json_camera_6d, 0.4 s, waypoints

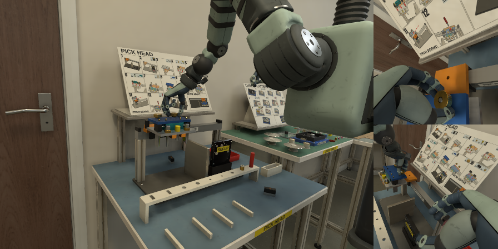R 309 -167 883, -27 90 -35, -91 -13 39, 35, tips 12 15 104, 20 63 105, 5 64 105, -9 34 55. L -48 -40 779, -5 98 21, 97 9 -21, 26, tips 14 -19 105, 20 -57 105, 6 -57 105, -9 -34 49. Base. Camera 401, 5 -98 -21
{"right": {"position": [0.309, -0.167, 0.883], "rotation": [-0.308, -0.426, -0.851, -0.911, -0.126, 0.393], "gripper": 0.035, "thumb": [0.012, 0.015, 0.104], "index": [0.020, 0.063, 0.105], "middle": [0.005, 0.064, 0.105], "ring": [-0.009, 0.034, 0.055]}, "left": {"position": [-0.048, -0.040, 0.779], "rotation": [0.221, -0.193, 0.956, 0.974, 0.092, -0.207], "gripper": 0.026, "thumb": [0.014, -0.019, 0.105], "index": [0.020, -0.057, 0.105], "middle": [0.006, -0.057, 0.105], "ring": [-0.009, -0.034, 0.049]}, "base": [0.000, 0.000, 0.000]}

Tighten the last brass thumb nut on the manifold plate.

{"right": {"position": [0.309, -0.167, 0.883], "rotation": [-0.307, -0.425, -0.852, -0.911, -0.130, 0.392], "gripper": 0.036, "thumb": [0.013, 0.015, 0.104], "index": [0.020, 0.063, 0.105], "middle": [0.005, 0.064, 0.105], "ring": [-0.009, 0.034, 0.054]}, "left": {"position": [-0.047, -0.040, 0.780], "rotation": [-0.553, -0.198, 0.809, 0.831, -0.073, 0.551], "gripper": 0.035, "thumb": [0.013, -0.015, 0.105], "index": [0.020, -0.064, 0.105], "middle": [0.006, -0.063, 0.105], "ring": [-0.009, -0.034, 0.055]}, "base": [0.000, 0.000, 0.000]}
